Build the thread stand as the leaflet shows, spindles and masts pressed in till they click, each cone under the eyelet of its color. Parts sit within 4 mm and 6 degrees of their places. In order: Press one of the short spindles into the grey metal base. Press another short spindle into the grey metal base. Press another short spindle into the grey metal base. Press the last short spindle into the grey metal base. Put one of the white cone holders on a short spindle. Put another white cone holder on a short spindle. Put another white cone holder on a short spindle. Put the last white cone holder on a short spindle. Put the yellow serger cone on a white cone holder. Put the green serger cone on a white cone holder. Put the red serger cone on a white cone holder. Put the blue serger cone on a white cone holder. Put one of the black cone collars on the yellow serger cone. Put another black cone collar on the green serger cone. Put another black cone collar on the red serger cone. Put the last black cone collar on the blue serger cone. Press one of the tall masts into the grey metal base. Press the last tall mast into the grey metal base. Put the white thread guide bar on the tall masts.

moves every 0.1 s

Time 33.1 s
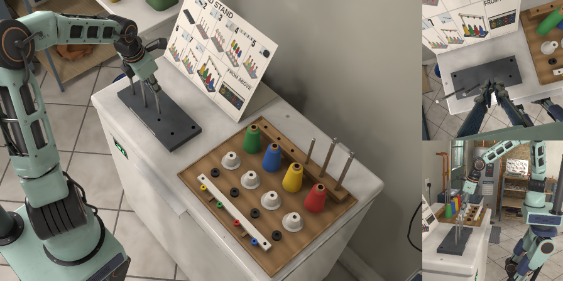C554 R457760482520597515563499422008e403644409

R498515500
R500508500
hold
hold
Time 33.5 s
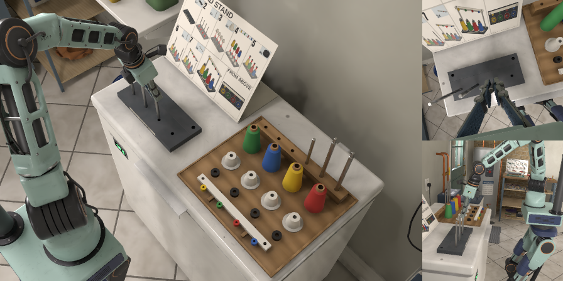C554 R457764482520597515563500422008e404646412

hold
R499502500
R499504500
R500506500
R500506500
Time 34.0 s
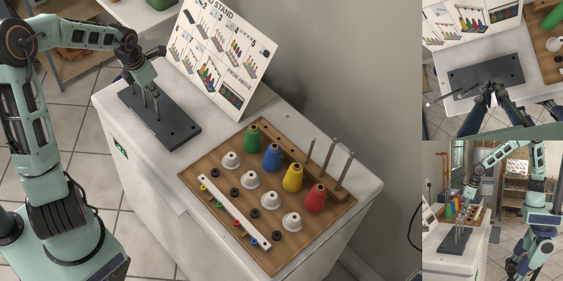C554 R457766482520597515563500422008e403646412

R500506500
R500505500
R500507500
R500509500
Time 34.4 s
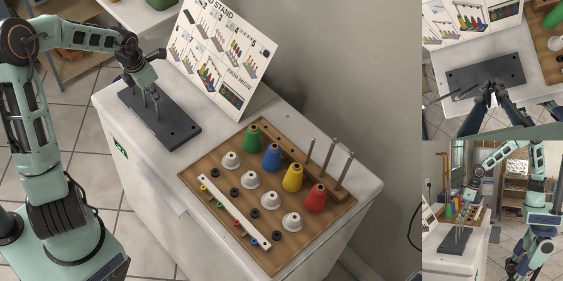C554 R457768482520597515563499422008e404647414

R500510500
R500510500
R500510500
R499512500
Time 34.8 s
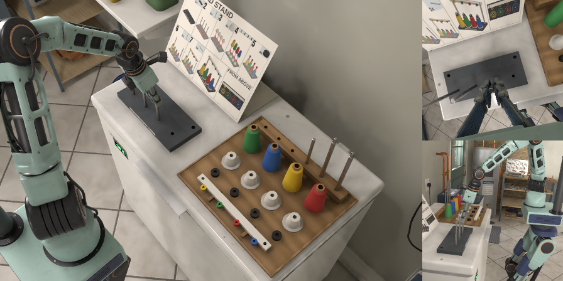C554 R457771482520597516563500422008e404648415

hold
R499510500
R499509500
hold
R499508500
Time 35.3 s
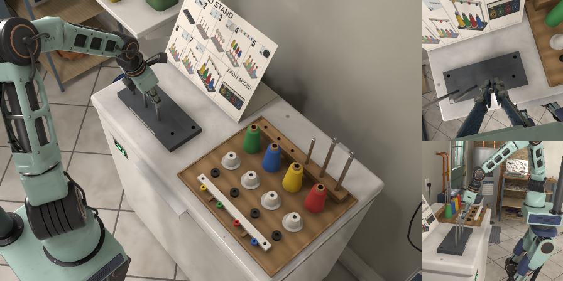C554 R457771482520597516563500422008e404648416

R499505500
R499501500
R499499500
R499497501
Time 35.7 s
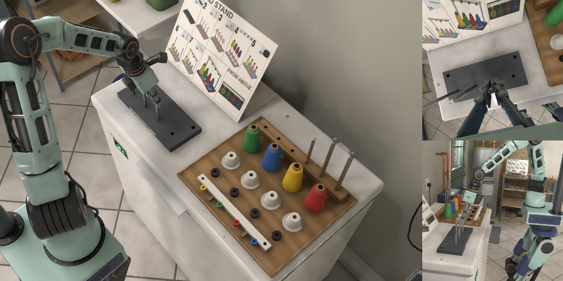C554 R457771482520597515563500422008e404648415

hold
hold
R499499500500500500521
R499500500
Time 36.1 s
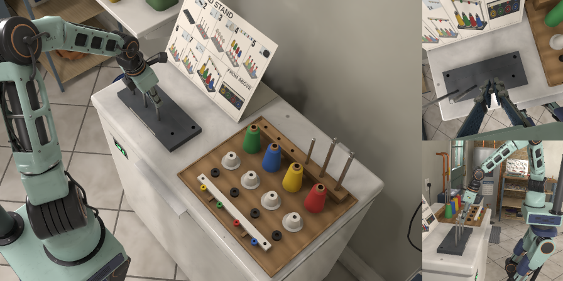C554 R457771482520597515563499422009e404648415

hold
R500499500
R501491500
R500479500
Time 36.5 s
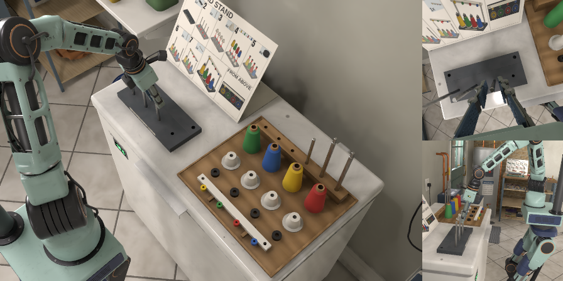C554 R457768482520597515563499422030e404648414

R500465500e495490483
R500456500
R503456499
R509461496
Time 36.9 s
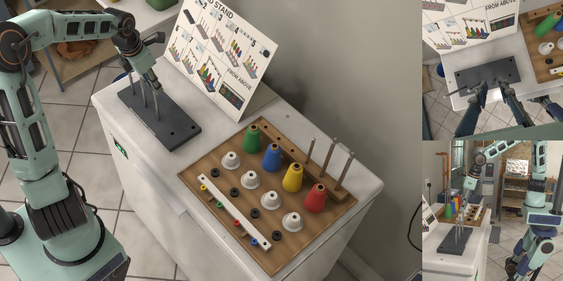C554 R457753482520597516563500422030e403642406

R521472492
R534483487
R544493483
R549498481
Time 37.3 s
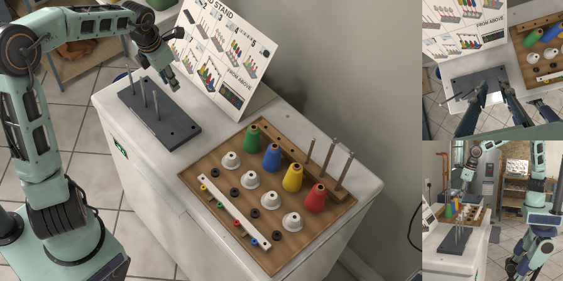C554 R473744476519597515563500422030e410640402

R550499480
R549499481500500499504
R549500481e518504508
R550500481e519505510
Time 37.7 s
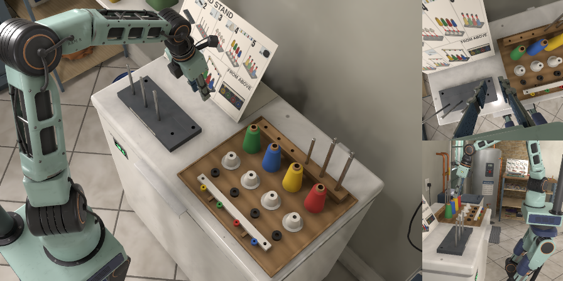C554 R494744467520597515563500422034e419640404

R549500481e522505509
R550499480e525506508
R548500481e526508507
R549499480e528509507
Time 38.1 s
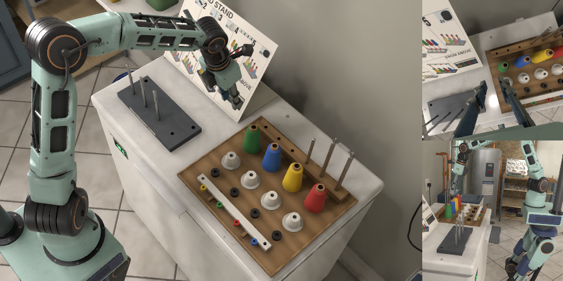C554 R516744459519597515563500422034e430643408

R549499481e529511507
R549499481e531512506
R549500481e532513505
R549500480501500500500e534515504
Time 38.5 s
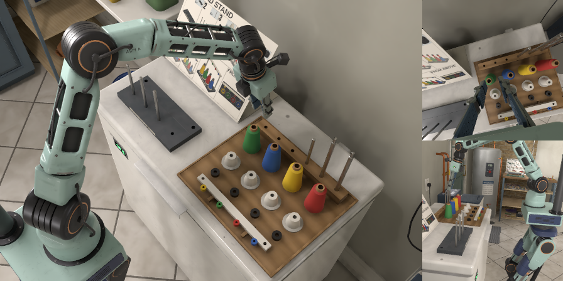C554 R537743450519597515563500422034e443649410

R550500480
R550500481
R548500481
R547500481
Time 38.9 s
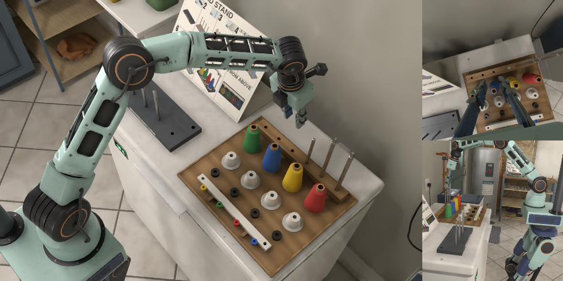C554 R559743442519597516563501422034e460657410

R543506483
R536513486
R522518491
R510518496
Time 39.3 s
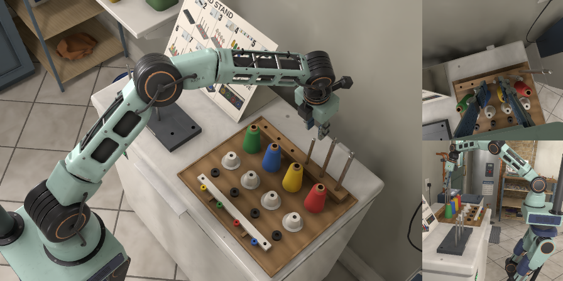C554 R572749436519597516563501422034e473667408

R503513500
R501507500
R500503500
hold
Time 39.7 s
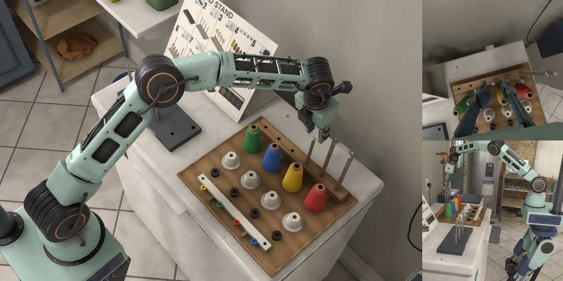C554 R573752436519597516563501422034e474668408

hold
R500500500
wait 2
R500511500
R500523499e502508506
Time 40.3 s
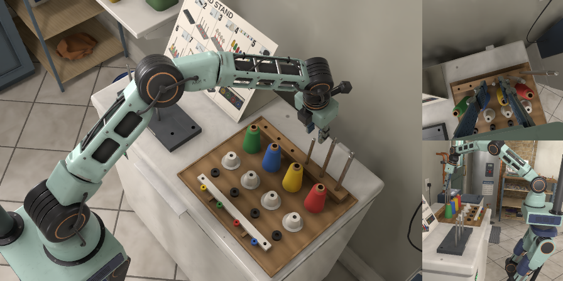C554 R573753436520597516562501422034e474668409

R501533500
R501536501500500500488
R500532500
R500521499500500499467
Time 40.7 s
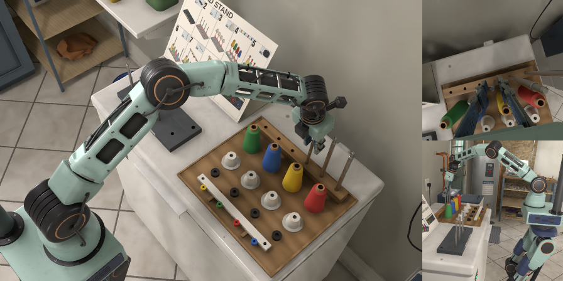C554 R573768436519597516563501422023e477674411

R499510500
R500504501
R500503500
hold
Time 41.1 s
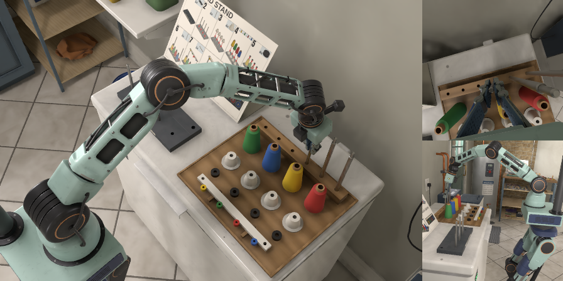C554 R573770436520597516563500422008e477674411

hold
R499493500
R499482500
R500465500
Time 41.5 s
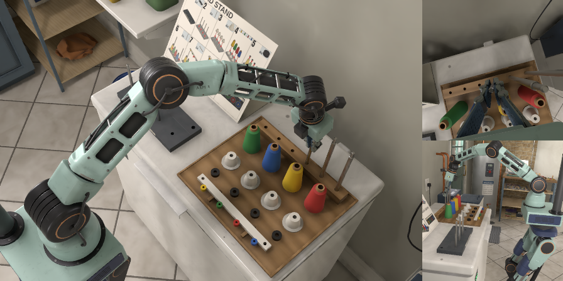C554 R573765436520597516563500422008e476672411

R499454500
R493449502
R485452504e483480498
R473459508e474476501
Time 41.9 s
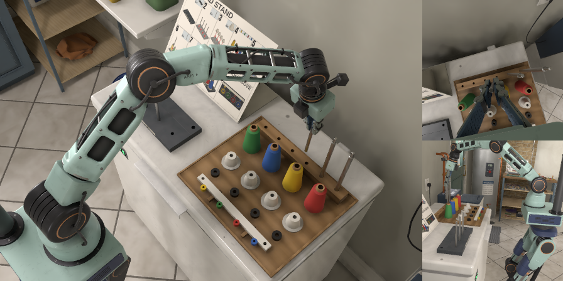C554 R568744437520597516563500422008e470664409

R462469512e466473502
R455482514
R452493515
R450501515
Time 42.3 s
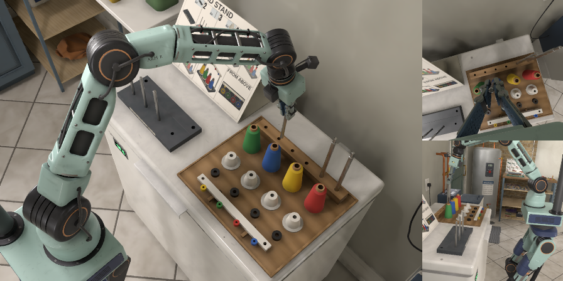C554 R548737444521596517563500422008e454652409

R449503515
R449504515
R450504515
R450504515e468487493
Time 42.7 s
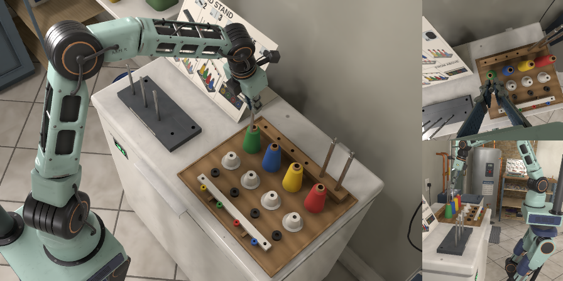C554 R529739449521596516563500422008e438644405

R449504515
R450504515
R450505515
R449504516
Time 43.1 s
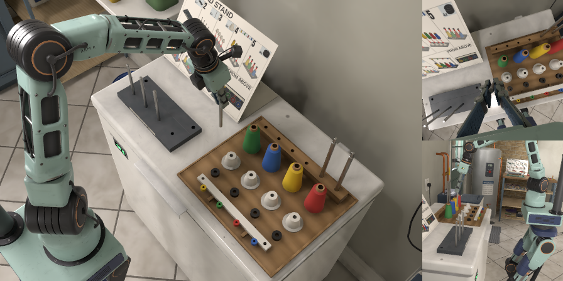C554 R504741457521597516563499422008e425639400

R450504516
R450506515
R450508515
R452514515e481499498
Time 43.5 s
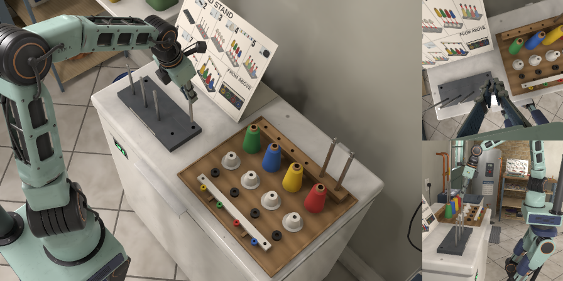C554 R482744464521597516563499422008e417636395

R456522513
R466532511
R476537508
R487533504
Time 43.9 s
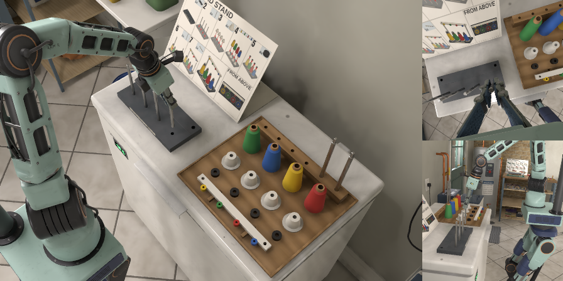C554 R469758468521597515563499422008e410639400

R495524501
R499514500501500500500
R500508500
hold
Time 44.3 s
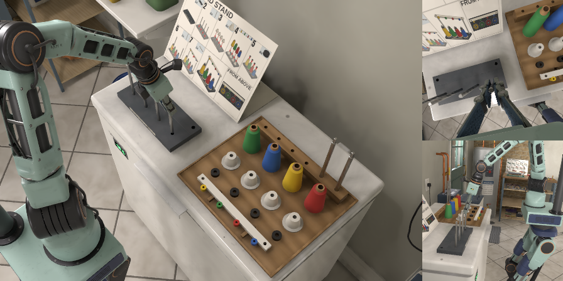C554 R468764468521597516563499422008e410641404

R500501500
hold
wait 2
R500501500
R500502500
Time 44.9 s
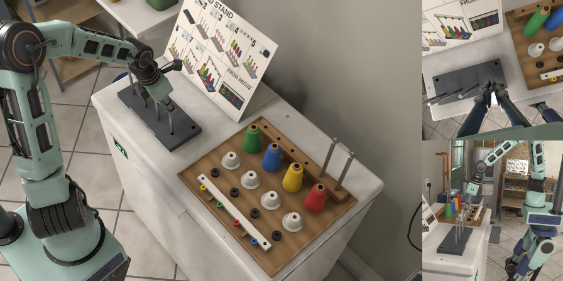C554 R468764468521597516563500422008e411641405

R500504500
R500504500
R500505500
R500506500
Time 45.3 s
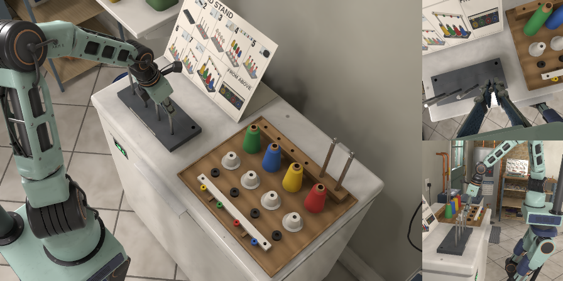C554 R468766468521597516563499422008e411641406

R500507500
R500509500
R500510500
R500510500
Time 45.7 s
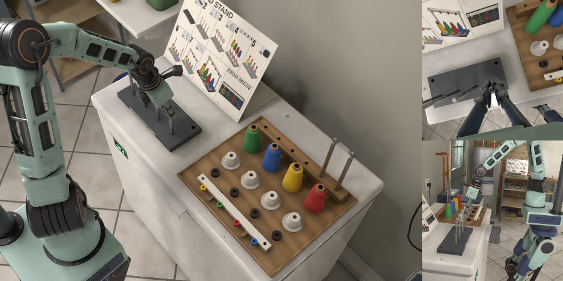C554 R468770468521596516563499422008e411643408

R500509499
R500511499
R500511500
hold
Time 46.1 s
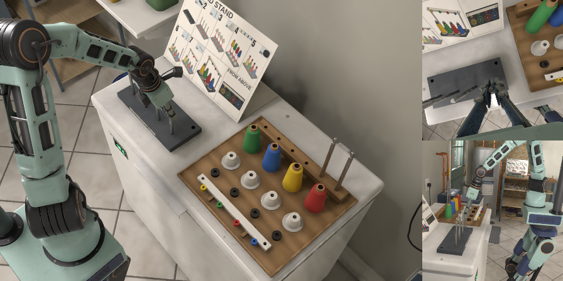C554 R468771468521596517563500422009e412643409

hold
hold
R499504500
R499501500
R500499500
